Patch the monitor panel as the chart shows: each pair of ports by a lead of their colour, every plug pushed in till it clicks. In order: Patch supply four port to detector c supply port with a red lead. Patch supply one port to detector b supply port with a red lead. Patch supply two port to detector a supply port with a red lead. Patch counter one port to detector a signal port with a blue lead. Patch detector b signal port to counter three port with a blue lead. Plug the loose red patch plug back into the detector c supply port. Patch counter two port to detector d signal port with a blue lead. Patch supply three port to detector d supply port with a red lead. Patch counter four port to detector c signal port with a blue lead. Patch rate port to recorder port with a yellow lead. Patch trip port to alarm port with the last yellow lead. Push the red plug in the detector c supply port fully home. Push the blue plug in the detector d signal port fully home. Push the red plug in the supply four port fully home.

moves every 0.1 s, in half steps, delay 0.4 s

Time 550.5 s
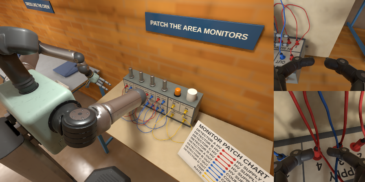C542 R483751483519582554417484553021t500482629i523605627m500520631r477606626e490641390 L407696488519593532414500551017t500518629i523400631m500484630r477397629e327599476

Rr500499501
Rr500499500
hold
R502504500500500502500r500502498
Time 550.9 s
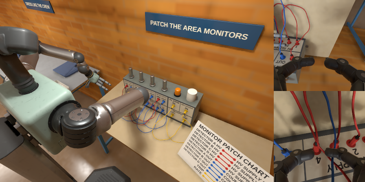C542 R482748481519582554417484553018t500482629i523603629m500517631r477604627e493638388 L407696488519593532414500551017t500518629i523400631m500484630r477397629e327599476

R505512503503500504500r500502498
R505516507505500505500
R506516509505500505500
R505516507
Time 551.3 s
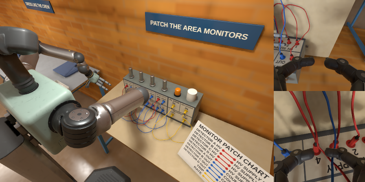C542 R482748481519582554417484553018t500482629i523603629m500517631r477599632e493638388 L407696488519593532414500551017t500518629i523400631m500484630r477397629e327599476

R505514503r500503498
R504512501500500502500
R504510501r500504496
R502504500
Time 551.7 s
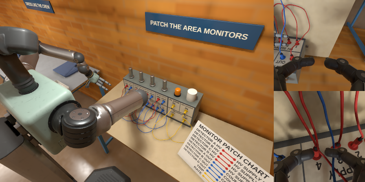C542 R483752483516582556418480553018t500482629i523603629m500517631r477599633e492642388 L407696488519593532414500551017t500518629i523400631m500484630r477397629e327599476

hold
hold
Rt500501500m500499500
Rt500505500m500495500
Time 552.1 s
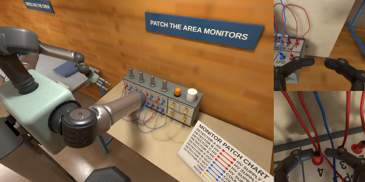C542 R483755484515582556418479553018t500482629i523603629m500517631r477601630e489644388 L407696488519593532414500551017t500518629i523400631m500484630r477397629e327599476

hold
Rt500500499m500495500
Rt500498499m500495500
Rm500495500
Rt500499500m500495500
Rm500495500
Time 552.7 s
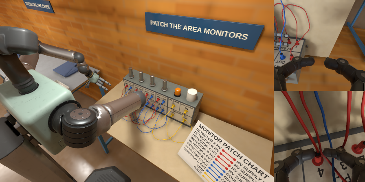C542 R483755484515582556418479553012t500484629i523603629m500513630r477603629e489645388 L407696488519593532414500551017t500518629i523400631m500484630r477397629e327599476

Rm500495500
R502498498m500495500
Rm500494500
Rt500504499m500497498r500500501
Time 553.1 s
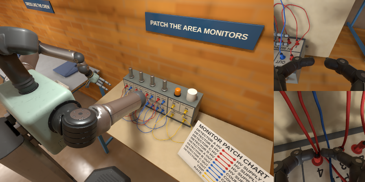C542 R483755484515582556418479553009t500482629i523603629m500509631r477603629e489645388 L407696488519593532414500551017t500518629i523400631m500484630r477397629e327599476

Rt500506498i500498502m500494496r500497503
Rt500509497i500494505m500491494r500494505
Rt500508497i500492507r500492507
Ri500493506r500493506
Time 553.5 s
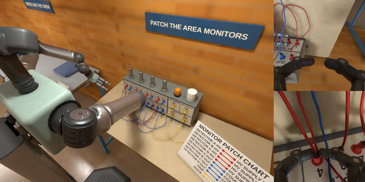C542 R483755484515582556418479553007t500481629i523603629m500506632r477603629e489645388 L407696488519593532414500551017t500518629i523400631m500484630r477397629e327599476

Ri500494505r500495504
Ri500494504m500491495r500496503
Ri500495503r500497502
Ri500497502r500497502
